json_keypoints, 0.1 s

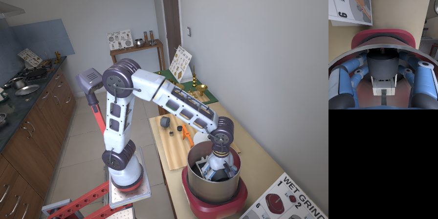R 675 -258 189, 0 -1 -100, -100 2 0, 67, tips 18 -42 146, 18 41 146, -18 41 146, -18 -42 146. Base. Camera 419 -671 870, 14 81 -56, 96 -25 -12
{"arm": {"points": [675.3, -257.0, 308.6, 718.8, -258.9, 188.6, 631.6, -257.3, 188.6], "thumb": [18.3, -42.0, 145.9], "index": [18.4, 41.1, 146.2], "middle": [-18.4, 41.1, 146.2], "ring": [-18.4, -42.1, 146.1]}, "base": [0.0, 0.0, 0.000]}

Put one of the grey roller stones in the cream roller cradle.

{"arm": {"points": [675.2, -257.0, 297.6, 711.3, -258.7, 177.6, 639.1, -257.4, 177.6], "thumb": [18.3, -5.2, 135.5], "index": [18.4, -9.5, 127.3], "middle": [-18.4, -9.5, 126.5], "ring": [-18.4, 8.0, 128.1]}}
